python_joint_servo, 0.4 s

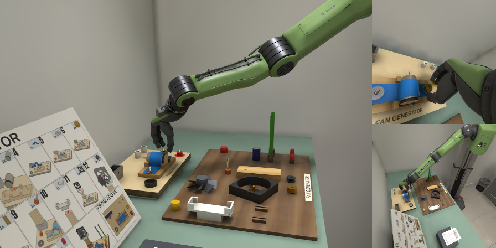R joints 22 45 44 -73 77, 381 -684 76, -14 -4 -99, -17 -98 6, 33, tips 15 23 124, 24 71 126, 6 71 125, -10 40 66. Torso joints 858. Base. Camera 1095 57 428, -71 -65 -27, -67 75 -3
arm.servo_j([0.390, 0.794, 0.777, -1.279, 1.340])
arm.gripper.move(0.033)
arm.move_thumb(0.015, 0.023, 0.124)
arm.move_index(0.024, 0.071, 0.126)
arm.move_middle(0.006, 0.071, 0.125)
arm.move_ring(-0.010, 0.040, 0.066)
torso.move(0.858)
base.move(0.000, 0.000, 0.000)

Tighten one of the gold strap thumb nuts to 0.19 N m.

arm.servo_j([0.371, 0.797, 0.796, -1.210, 1.044])
arm.move_index(0.024, 0.071, 0.125)
base.move(0.000, 0.000, -0.001)
